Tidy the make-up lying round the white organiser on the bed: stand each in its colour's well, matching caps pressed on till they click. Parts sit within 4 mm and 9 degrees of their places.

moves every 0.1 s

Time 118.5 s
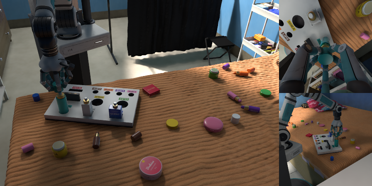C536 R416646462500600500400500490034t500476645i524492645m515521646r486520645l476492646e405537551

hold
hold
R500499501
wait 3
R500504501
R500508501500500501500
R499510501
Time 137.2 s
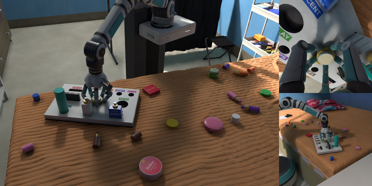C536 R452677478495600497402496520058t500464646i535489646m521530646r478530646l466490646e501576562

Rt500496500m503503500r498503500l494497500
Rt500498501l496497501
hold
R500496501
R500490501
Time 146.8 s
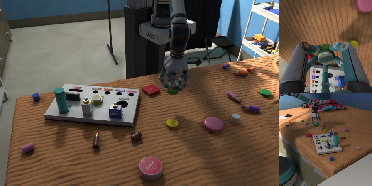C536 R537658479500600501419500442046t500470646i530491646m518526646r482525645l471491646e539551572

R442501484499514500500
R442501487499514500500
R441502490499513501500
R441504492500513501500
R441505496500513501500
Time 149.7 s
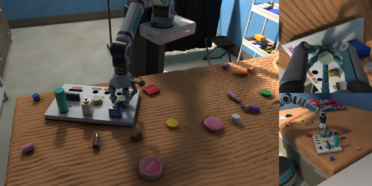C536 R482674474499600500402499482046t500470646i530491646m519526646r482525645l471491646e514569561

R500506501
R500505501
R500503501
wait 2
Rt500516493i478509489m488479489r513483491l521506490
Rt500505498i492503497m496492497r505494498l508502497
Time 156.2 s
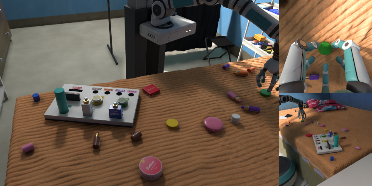C536 R665675504500600500527500404067t500459646i539487647m524533647r476533647l461487647e596582574

R498519501500491500500
R498519501500494500500
R499515500
R499512500
R499509500
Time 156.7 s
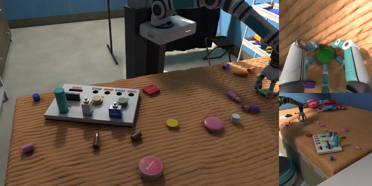C536 R665684504500600500534500406067t500459646i539487647m524533647r476533647l461487647e597586572

hold
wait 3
Rt500503500i496501500m498497500r502497500l504501500
Rt500507500i493502500m496494500r504494500l507502500
Rt500510500m494491500r506491500l510503500
Rt500505500i494502500m497495500r503495500l505502500
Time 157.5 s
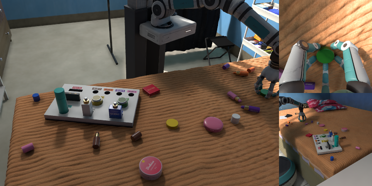C536 R665684504500600500533500406055t500465647i534489647m521529647r479529647l467489647e597587572

Rt500505500i494502500m497495500r503495500l505502500
Rt500504498i493503497m495494497r504494497l507502497
Rt500513494i481506491m487483491r512484491l520506491
Rt500520489i472509483m482475483r518476483l529509483
R499497501t500519491i474508486m483477485r516478486l527509485
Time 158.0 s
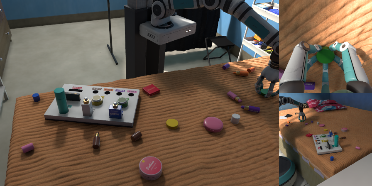C536 R665684504500600500533500406046t500469645i529490646m518525646r482525646l470490646e597587572

R499492501t500519491i473509485m483476484r517477485l528509484
R499483500t500521490i471510483m481473482r519475483l531509482
R499475500t500522489i470511482m481473481r519474482l532510481
R499474500
R498479500
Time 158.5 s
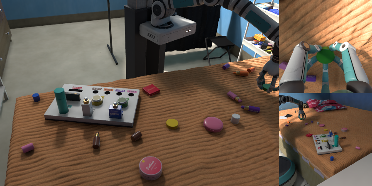C536 R665675504500600500533500406045t500469645i529490645m518525646r482524646l471491646e596582573

R499486500
hold
hold
hold
R494496496
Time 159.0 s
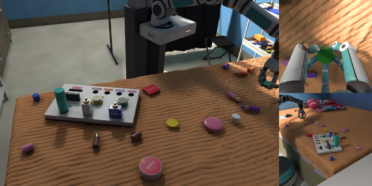C536 R665672504500600500533500406045t500469645i529490645m518525646r482524646l471491646e595581574

R488493491500501500500
R478491482500503500500
R468492475500504500500
R457492468500505500500l532509481
R450493465500506500500
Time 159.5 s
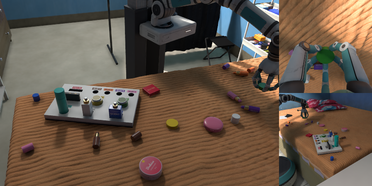C536 R651669493500600500528500404045t500469645i529490645m518525646r482524646l471491646e589579569

R445493465500507500500
R444494466499507500500
R443495469499506500500
R442495472500506500500
R441495474500507500500
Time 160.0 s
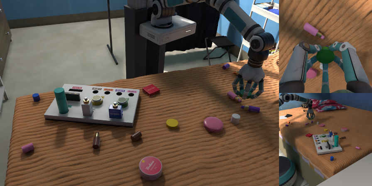C536 R620666475500600500516500401045t500469645i529490645m518525646r482524646l471491646e574575562

R440496476500507500500
R439496479500506500500
R438496481500506501500
R437496484500507501500
R437497487500507500500
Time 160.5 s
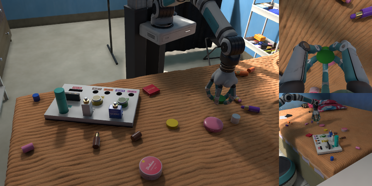C536 R586664463500600500503500400045t500469645i529490645m518525646r482524646l471491646e559573557

R437497490499507500500
R437497492499506501500
R436497495500506501500m482472482l532508481
R436498497500507500500
R436498500500507500500
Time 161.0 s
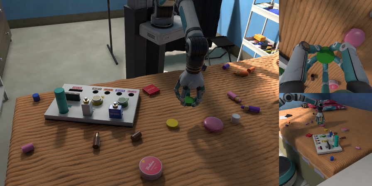C536 R551663459501600500490500400045t500469645i529490645m518525646r482524646l471490646e544570556

R436498502500506501500
R436499505500507501500
R436499508500507500500
R437499511500507500500
R438500514500507501500
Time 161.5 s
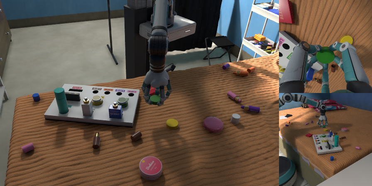C536 R516663462501600500478500403045t500469645i529490645m518525646r482524646l471490646e528568558

R438501517500506501500
R440502518500506500500
R447504518500506500500
R457505517500505501500
R471505513500504501500
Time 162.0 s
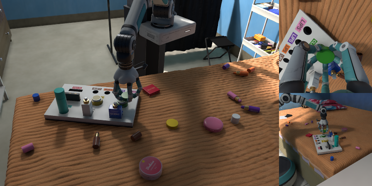C536 R485666471500600500467500406045t500469645i529490645m518525646r482524646l471490646e515567562

R484505508
R494504504
hold
hold
hold
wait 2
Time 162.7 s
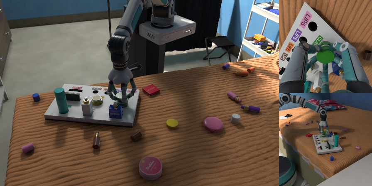C536 R481668473500600500465500406045t500469645i529490645m518525646r482524646l471490646e513568562

R501498502
R502498502
hold
hold
hold
R499504500
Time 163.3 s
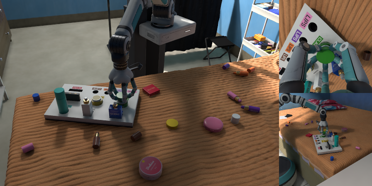C536 R481668474500600500465500406045t500469645i529490645m518525646r482524646l471490646e514567563

R499510500i471512483m483472481r519475482l532507481
R499512500
R500509501
R500504501500500500500
R500501501
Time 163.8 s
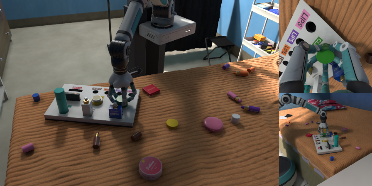C536 R481673473500600501465501406045t500469645i529490646m518525646r482524645l471490646e513570561

Rt500523488i470512482l533508481
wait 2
R500504501
R500508501
R500511501
R500515501
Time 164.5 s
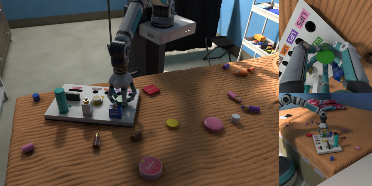C536 R481673473500600500465500406045t500469645i529490645m518524645r482524645l471490645e513570561

Ri468511480m480473480r520474481l533511480
Rt500525487i467512479m479472479r520473480l533512479
R501507501i466512478m478471478r521472479l535512478
R501500501t500526486i466513478r521472478l535512477
R500494501r521471478
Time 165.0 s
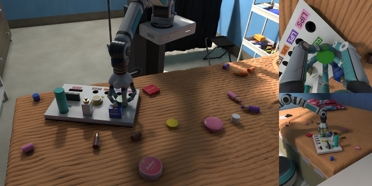C536 R481673473500600501465501406045t500469645i529489645m518524645r482524645l471491645e513570561

R500488501
R500488501
hold
hold
hold
R500501501
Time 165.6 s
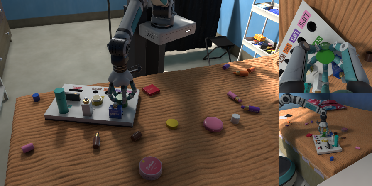C536 R481670473500600501465501406045t500469645i529490645m518524645r482524645l471491645e513569561

R500504501
R500506501
R501506501
hold
R500500501
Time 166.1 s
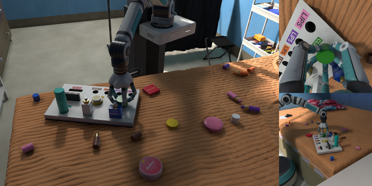C536 R481673473500600501465501406045t500469645i529490645m518525645r482524645l471491645e513570561

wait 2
Rt500513494i481506491m488484491r512484491l519506491
Rt500500499i499500500m500499500r500499500l501500500
Rt500499500i501500500m500501500r500501500l499500500
hold
Rt500500499m499500500r500500499
Rt500499500i500500499m500500499l500500499
Rt500496500i503499500m502503500r498503500l496499500
Rt500496500i504499500r497503500
Rt500497500m502503500
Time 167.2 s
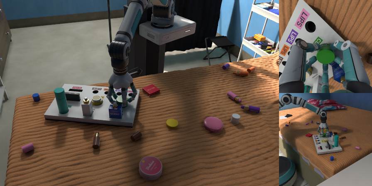C536 R481673473500600501465501406055t500463645i534488646m521529646r479528645l466489646e513570561

Rm502502500r498503500l497499500
R500495501t500499501i502500501m502502501r498503501l498499501
R500489501i502500501m501502501l498499501
R501482501t500498501m501502501r499502501
R503477500
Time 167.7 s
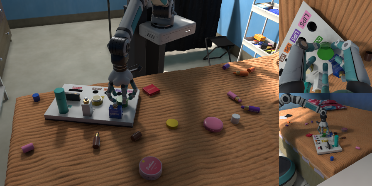C536 R481668473500600501465501406061t500461646i537488647m523531647r477531646l463488647e513568562

R511477494500498500500i501500500
R524481486499495500500
R538486479499492500500
R549490476499491500500
R555494475499490501500
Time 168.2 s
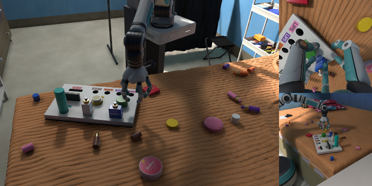C536 R500660463500600499477499403062t500461646i537488647m523532647r477531646l463488647e521569559

R558495476498489501500
R559496479498489500500
R559498482498489500500
R560499484498489500500
R561500487498490500500
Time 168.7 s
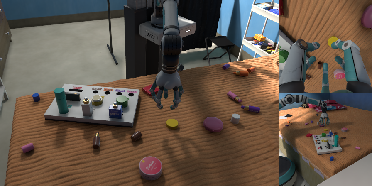C536 R533660451499600496498496400062t500461646i537488647m523532647r477531646l463488647e535574554

R562501490498490499500
R562502493498490499500
R562502495498490500500
R563504498498490500500
R563505500498490499500
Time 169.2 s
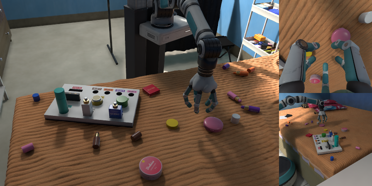C536 R567662448500600493517493402062t500461646i537488647m523532647r477531646l463488647e550580551

R562505503498490499500
R561505506498490499500
R561507508498490500500
R556509509498491500500
R548511510499492499500
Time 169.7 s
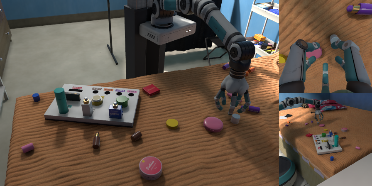C536 R600666451502600490534490407062t500461646i537488647m523532647r477531646l463488647e565587552

R535510508499494499500
R521509506499496499500
R509505503
R502502502
hold
